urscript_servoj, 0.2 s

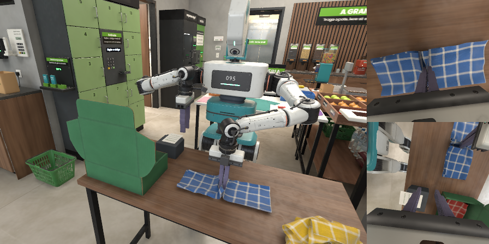R joints 78 39 -66 119 90 -109 163, 378 -149 183, 0 0 -100, 100 9 0, 45. L joints 80 21 -95 80 82 -79 64, 506 85 18, 0 -1 -100, -6 100 -1, 3. Torso joints 402. Base. Camera 1186 205 558, -85 -38 -36, -42 91 2
servoj([1.3633, 0.6837, -1.1439, 2.0754, 1.5692, -1.9013, 2.8371]) # right
rq_move(165) # right
servoj([1.3932, 0.3646, -1.6613, 1.3989, 1.4304, -1.3845, 1.1134]) # left
rq_move(248) # left
set_torso([0.402])
set_base([0.000, 0.000, 0.0000])

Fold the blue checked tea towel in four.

servoj([1.3629, 0.6845, -1.1437, 2.0760, 1.5691, -1.9010, 2.8367]) # right
servoj([1.4041, 0.3607, -1.6576, 1.3991, 1.4391, -1.4066, 1.1153]) # left
rq_move(249) # left
set_base([0.000, 0.000, 0.0003])
